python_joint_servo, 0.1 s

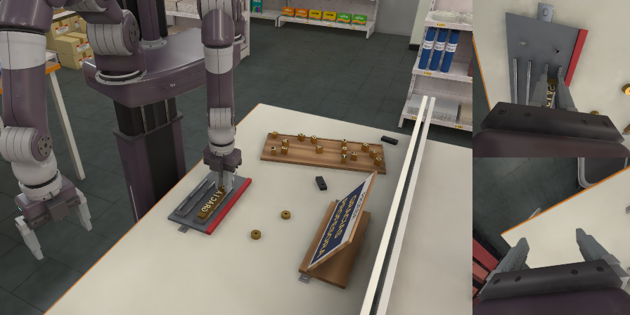R joints 55 39 25 91 0 26 -55, 294 -521 173, -1 1 -100, 0 100 1, 94. L joints -47 55 30 90 1 6 -28, 299 -69 44, -1 1 -100, 96 27 -1, 19. Torso joints 889. Base. Camera 945 -686 751, -57 59 -57, 73 69 -2
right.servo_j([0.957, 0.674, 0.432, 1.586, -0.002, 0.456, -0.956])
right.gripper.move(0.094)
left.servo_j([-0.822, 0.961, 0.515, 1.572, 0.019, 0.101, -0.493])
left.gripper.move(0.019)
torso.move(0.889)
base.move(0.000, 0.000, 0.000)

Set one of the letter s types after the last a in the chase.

right.servo_j([0.958, 0.673, 0.432, 1.587, -0.001, 0.456, -0.957])
left.servo_j([-0.826, 0.985, 0.513, 1.551, 0.016, 0.098, -0.485])
left.gripper.move(0.000)
